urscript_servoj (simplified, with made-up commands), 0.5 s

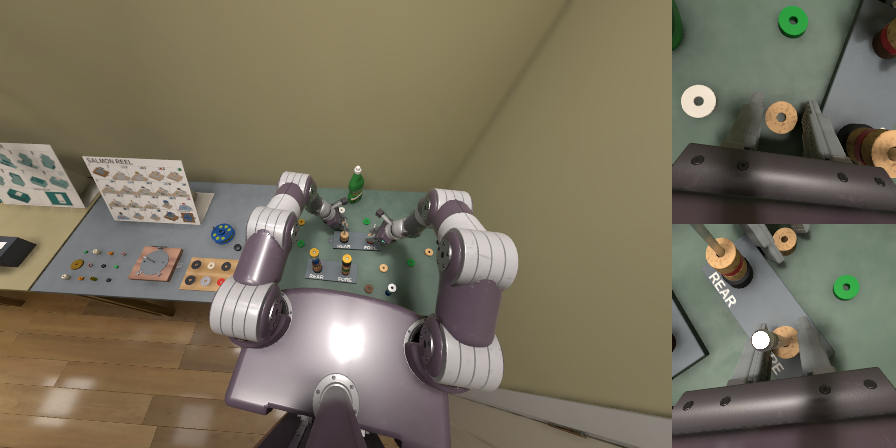R joints -3 54 50 62 90 32 26, 486 -51 66, 20 54 -82, 94 -34 1, 31. L joints 0 84 11 64 80 33 36, 550 71 20, 20 -54 -82, -94 -35 -1, 44. Torso joints 874. Base. Camera 11 13 915, 51 10 -86, 18 -98 0
right: servoj([-0.0455, 0.9350, 0.8665, 1.0737, 1.5767, 0.5592, 0.4614])
right: rq_move(171)
left: servoj([0.0058, 1.4736, 0.1837, 1.1216, 1.3876, 0.5817, 0.6353])
left: rq_move(136)
set_torso([0.874])
set_base([0.000, 0.000, 0.0000])

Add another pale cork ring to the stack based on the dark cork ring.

right: servoj([-0.0462, 0.9364, 0.8652, 1.0741, 1.5754, 0.5578, 0.4636])
right: rq_move(127)
left: servoj([0.0065, 1.4753, 0.1820, 1.1201, 1.3846, 0.5824, 0.6385])
left: rq_move(177)
set_base([0.000, 0.000, -0.0001])
